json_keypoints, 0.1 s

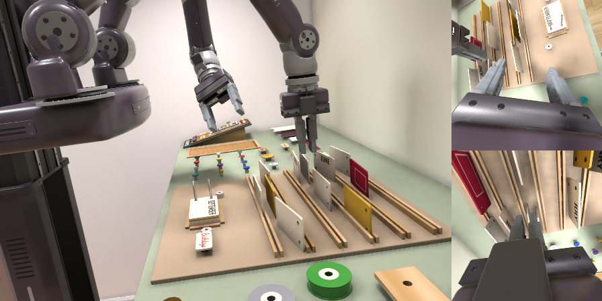R 495 -98 97, 1 0 -100, -100 10 -1, 11. L 332 12 168, 13 -70 -70, -84 30 -45, 70. Base. Camera 275 -832 292, 5 97 -23, 99 -9 -12
{"right": {"points": [494.3, -98.5, 216.8, 511.0, -99.6, 96.9, 479.7, -96.6, 96.7]}, "left": {"points": [316.0, 96.2, 252.8, 293.8, 25.8, 148.0, 369.5, -1.3, 189.0]}, "base": [0.0, 0.0, 0.000]}

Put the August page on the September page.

{"right": {"points": [496.0, -87.3, 210.4, 512.0, -89.2, 90.5, 480.7, -86.1, 90.4]}, "left": {"points": [316.3, 96.6, 252.7, 294.0, 26.1, 147.9, 369.7, -1.0, 188.9]}, "base": [-0.1, 0.1, 0.000]}
